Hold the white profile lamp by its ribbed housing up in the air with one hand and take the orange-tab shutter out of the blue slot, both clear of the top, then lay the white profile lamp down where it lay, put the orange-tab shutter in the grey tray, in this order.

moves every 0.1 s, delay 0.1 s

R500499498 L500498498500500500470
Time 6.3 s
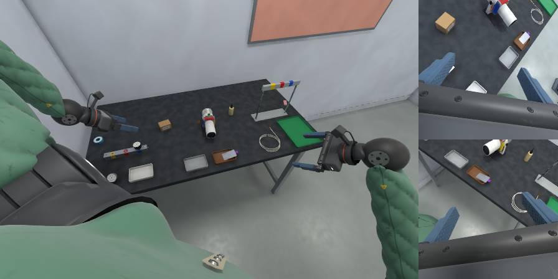C549 R581623346447563557548467581110e629662214 L416630387560568542571480432110e364471333

L503500501502497500500
L507504505504493500500
L512507509506490500500
R500498499 L514508512507487499500
L517510515508485499500
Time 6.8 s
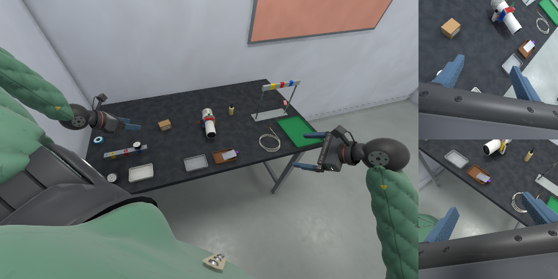C549 R581623346447563557548467581110e629662215 L420632390555565553578484439080e358476332

L519511517509484499500
L521513520508483498500
R501499498 L522513521508483496500
L525512523507483495500e488556524
L528512525505482494500
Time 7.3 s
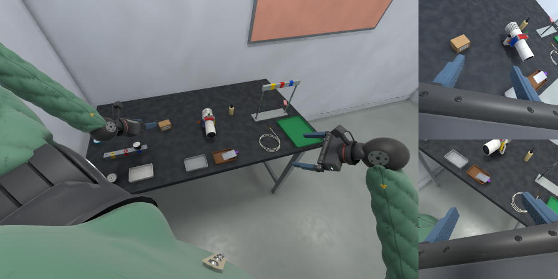C549 R581623346447563557548467581110e629662214 L430639401539553575592486463080e352496342

L532513529502483492500
L535513532498486491500
L537511535494489491500
L538509535491492491500
L538509536488495491500
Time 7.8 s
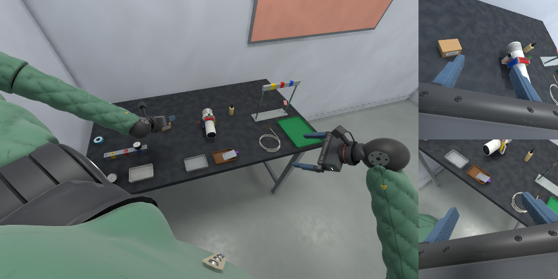C549 R581623346447563557548467581110e630662214 L448647418525552582595473488080e345530348

L536508535486497491500
L532506533484500490500
L529505529484502490500
L527505528484503491500
L526505526483504492500
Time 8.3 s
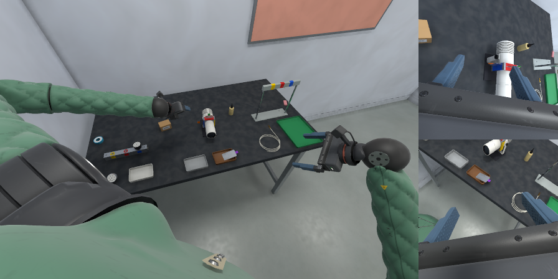C549 R581623346447563557548467581110e629662214 L466652436533568565590456501080e342564347

L523504524484505492500
L521504523484506491500
L519506522484506491500
L517506520485506491500
L516507519486507491500
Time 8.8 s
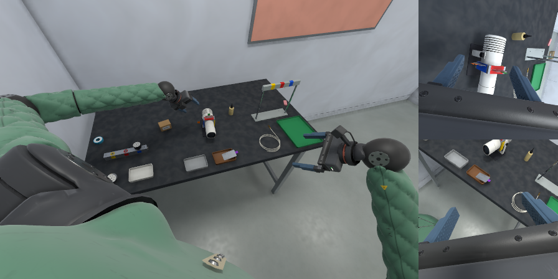C549 R581623346447563557548467581110e629662214 L477656449549578539583444507080e351585352

L514507518486508491500
L512508516486509491500
L511510515486509490500
L509511511488509491500
L507510507490508493500
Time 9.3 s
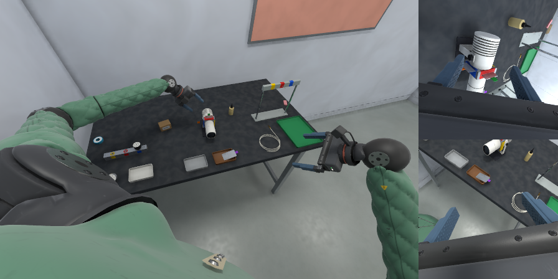C549 R581623346447563557548467581110e629662214 L483661458565575512574434511080e364601358

L504508504493508495500
L503507502496508497500
L501505500499506499500
L501501499
hold
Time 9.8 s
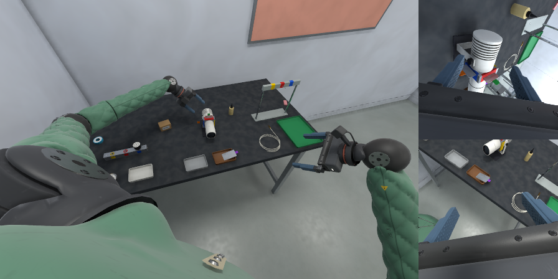C549 R581623345447563557548467581110e629662213 L486667461571570494570429508080e374611361

hold
R500499499
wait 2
L500497497
L500496497
hold
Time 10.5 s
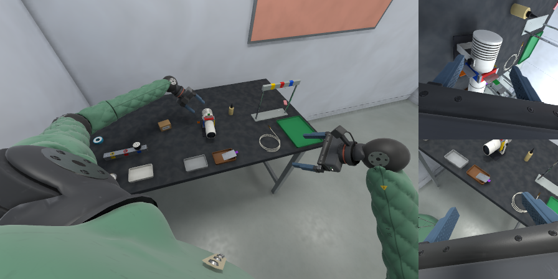C549 R581623346447563557548467581110e629662213 L486667461571570494570429508080e374611361

hold
hold
L508509499
L516520498499500500500
L523527497
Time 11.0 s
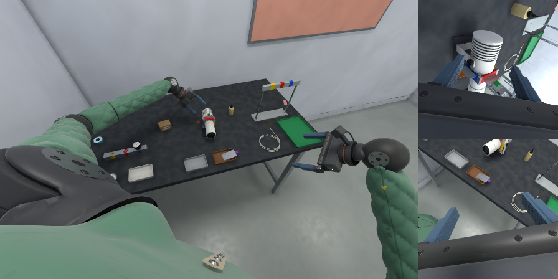C549 R581623346447563557548467581110e629662214 L488669461571570494570430508080e375612361

L526530498
L527530497
L527526496
L524520496
L520517496
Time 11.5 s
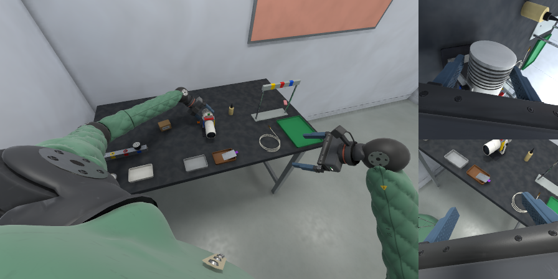C549 R581623346447563557548467581110e629662213 L500683460571570493570430509080e387623362

L514512498e519509505
L510508498e515506505
L505502499
L502500498
L502500498500500499460
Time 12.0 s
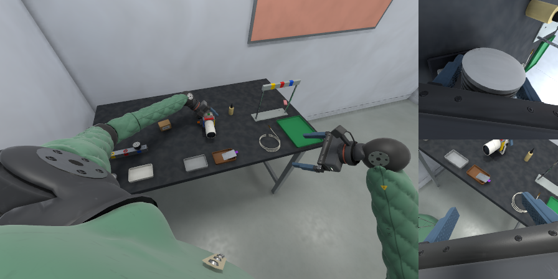C549 R581623346447563557548467581110e629662214 L507690459571570493571430509080e393626363

L502500498500500499460
L502500498500500499460
L501499498500500499460
L501499498500500500490
L501499498500500500490
L501499498500500499490
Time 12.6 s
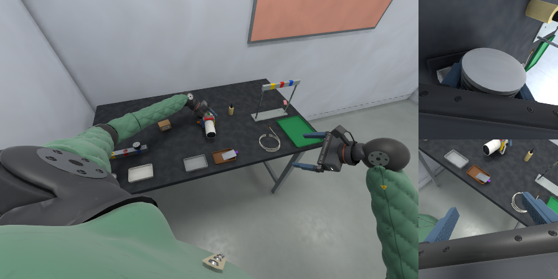C549 R581623346447563557548467581110e629662214 L507690459571570493570430509065e393626363

hold
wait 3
R488499505498502502460 L500494498
R475500513496505504460 L500488498
R463501520494507505460e473511535 L499480498
R459501522494508505460e468511538 L497475498499499501500
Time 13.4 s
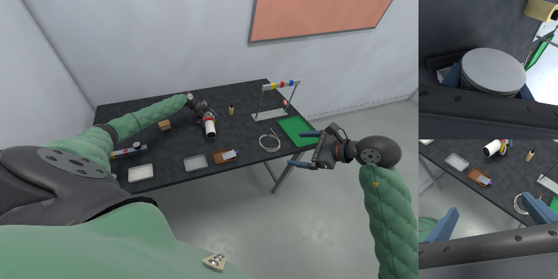C549 R577623348447563557550470581110e626663218 L507689459571570494570429509065e392626363

R454501524494510505460e465511540 L496474498498496501500
R454502525494511505460e463509540 L496478498497492502500
R453503526494511504475e460508539 L497481497496489502500
R453503526495511503500e458506538 L495481498495487502500
R454503527496511503500e457505536 L494483497495486503500
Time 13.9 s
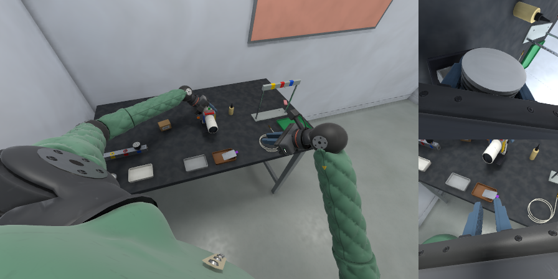C549 R552625363452566558567485573020e608669237 L506678458570571500570431518065e386620362

R454504528497512502500e455504535 L493484496495486503500
R455504528497513501500e455502532 L494485495495487502500
R453504528498514501500e452501531 L493486496495486502500
R456504528499515500500e457498528 L492487496495487503500
R458505528500515499500e478491530 L492488496495487503500
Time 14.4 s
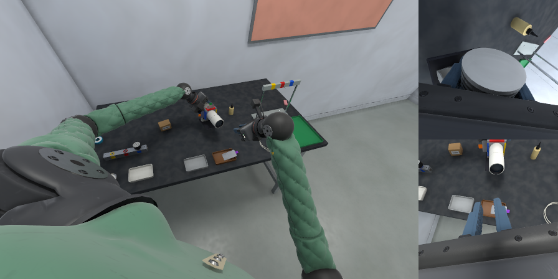C549 R528628378463568563582492556020e585671253 L503672457565575511565437542065e378613361

R465503524501514499500e500484531 L494489496495489502500
R476503518502511500500e522478531 L495493496496492501500
R480502515502509500500e542466538 L496493496497493501500
R481503514501508499500e553452546 L497493496497493501500
R482503514501509499500e552442551 L496493496497493501500
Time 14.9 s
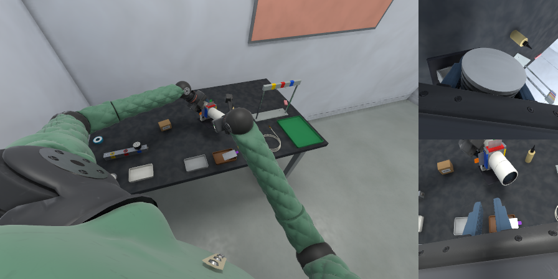C549 R511631391479568571593491536020e588662269 L500669456560578518558442557065e374609361

R484503513501509500500e542439551 L495494496497494501500
R484503512502508500500e530438549 L494494496498494501500
R483502513502509499500e519437548 L494494496498493501500
R483503515502510499500e508434549 L495494496497492501500
R482504516502511500500e497434549 L495494495496491501500
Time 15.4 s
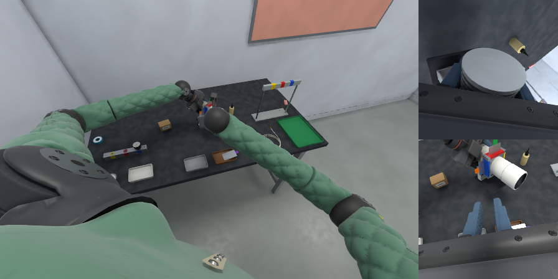C549 R501633399493565575597489519020e608631294 L497667455555580523552446566065e371606360

R483504518503512499500e486438546 L494494495496491502500
R482505520504515499500e472444543 L492493495496489502500
R483507521505517499500e461451539 L492493495496488502500
R485507522506518499500e456460533 L492494495496489502500
R489507521506518499500e453472526 L494495495497491501500
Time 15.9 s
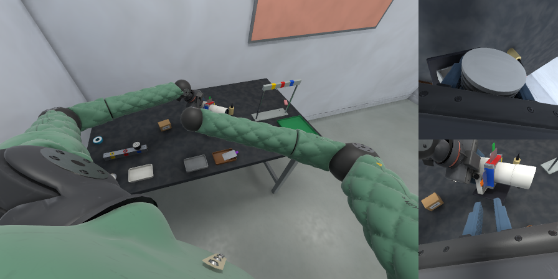C549 R491637410514560579599487493020e600599317 L493666453547584528540452578065e369603359

R494507519505517500500e456482519 L496494495497492501500
R498506516505515500500e461490513 L497495496498494501500
R502506514505511499500e469493509 L499496497499496500500
R503506513504507499500e474493508
R503504509503504499500e482496505
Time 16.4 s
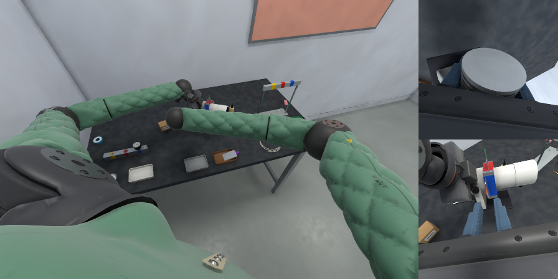C549 R489642421537551578593488464020e582589326 L492665452540586530530456585065e369603359

L500496498
hold
hold
hold
hold
R500498498
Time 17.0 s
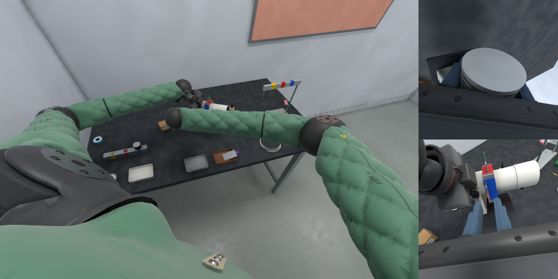C549 R489643423540549577591488461020e579587327 L491665452541586530530456585065e369603359

R500498497 L501497497
hold
R501498497
hold
hold
R503503504e491495503
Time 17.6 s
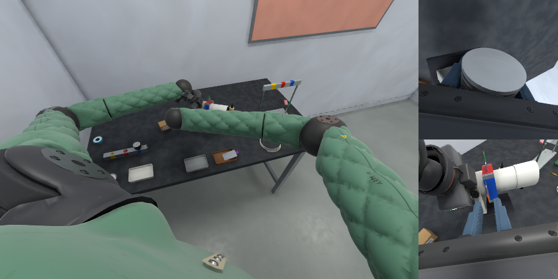C549 R490643423540549577591488461020e579587327 L492665452541586530530456585065e369603359

R506508510501500500500e489488505
R508509514e488493504
R508509514
R507507512 L501496498
R506505508
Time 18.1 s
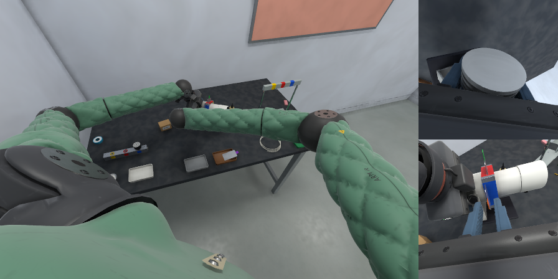C549 R493648429540548578591488461020e578583328 L492665451541586530530456585065e369603359

hold
R501499499
R500498498500500500480
hold
hold
hold
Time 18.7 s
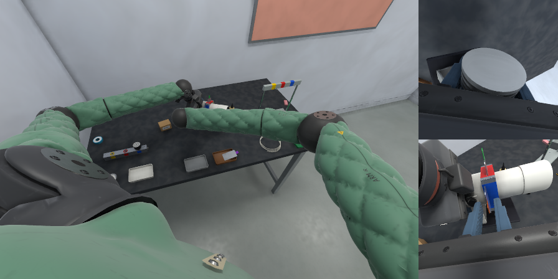C549 R494650431540549578591488461012e577584328 L492665451541586530530456585065e369603359

hold
hold
R498497494e492498502
R496495490e491491504
R493493487e489486505
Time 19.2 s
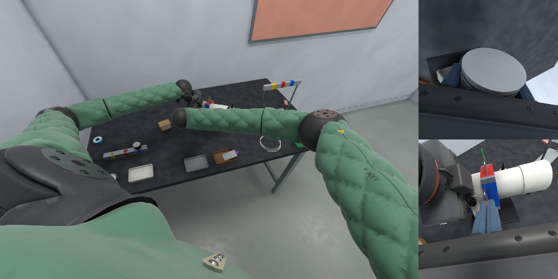C549 R494649430540549578591488461000e577583328 L492665451541586530530456584065e369602359

R492492484e492490503
R492492481e493496502
R492491480
R491490479
R491491478
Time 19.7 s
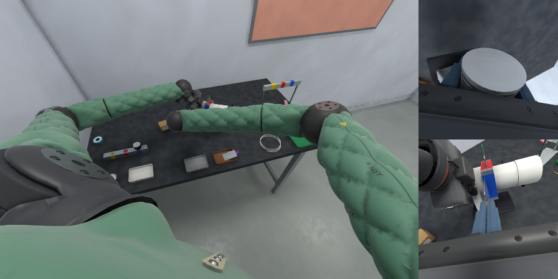C549 R490646422540549578591488461000e577577330 L492665451541586530530456585065e369603359

R491491479
R492492482
R495495489
R499497495
hold
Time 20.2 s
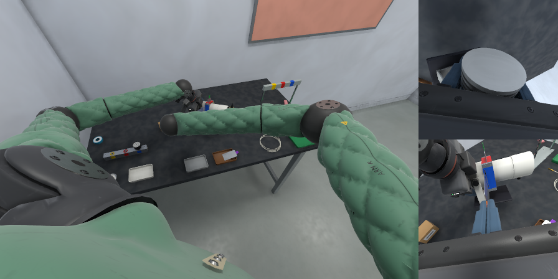C549 R486644415540549578591488461000e577577330 L492665452541586530530456585065e369603359

hold
R502501494500499501500 L502497499500503499500
R502504489498498503500 L504498500502507498500
R502505488496496505500 L506498501503509497500
R501505489494494507500 L507499501503511497500
R501506488492493510500 L508499502503512497500
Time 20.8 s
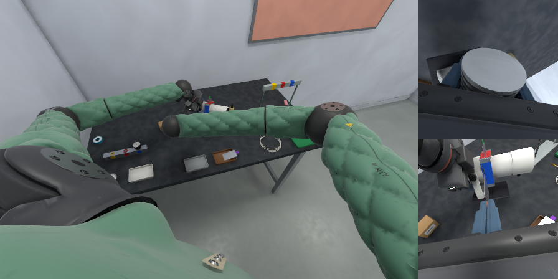C549 R487645412535553577593490464000e581578329 L493665452545585529536453581065e369603359

R501507487490492512500 L509500502504513497500
R502509485489491512500 L509500503504513497500
R501508485489491512500 L509500502504513497500
R500509484490491512500e524511489 L509501502503513496500
R500508484490490513500e524510489 L509502502503514496500
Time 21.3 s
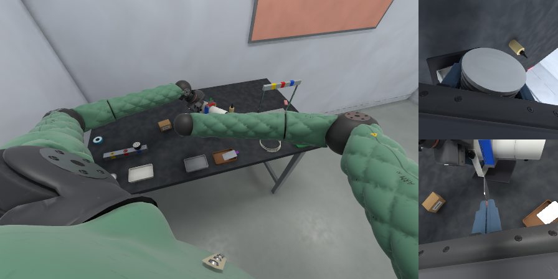C549 R487650406515569571597503477000e595583324 L497667454553581524550447568065e372606360

R500508484489490513500 L509503502504514497500
R501509484489491513500 L508503502504514497500
R501509484489491512500 L507504502504513497500
R500509484489491512500 L508505501503513497500
R500508485490491512500 L507507500503513497500
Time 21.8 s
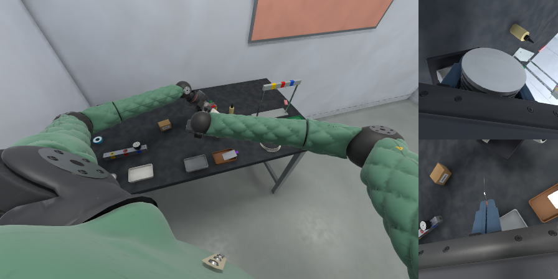C549 R486656397484582554597524492000e609588316 L502670456564576513564438546065e376611361

R501509484490490513500e514511489 L507508501503513497500
R500509484489490513500 L506509500504513497500
R501508485489491513500 L506509500504514497500
R500509485489491512500 L505511500503513498500
R501509486489491512500 L504511500503512498500
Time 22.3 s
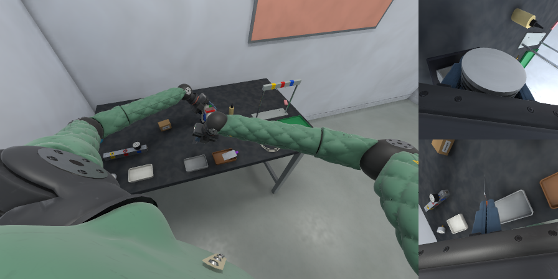C549 R486661390457584533589545501000e618594310 L505676457570572502569432524065e384618361

R500509487490491512500 L503512499502510498500
R500509487490491513500 L503513499501508498500e522511506
R500508488489490513500 L503515499501504499500
R500509488489490513500 L501515500
R499509489490491512500 L500513499
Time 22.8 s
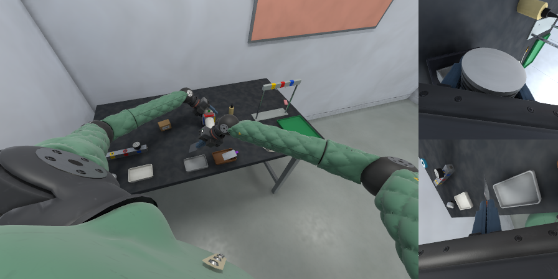C549 R486666384437577511578563504000e621605303 L507684458572569493570429510065e390623362

R499509490490491512500 L500508499499500501500
R499508492490492511500
R500507493492493510500
R500507495494495507500
R500508496496496505500 L500499498501500500515
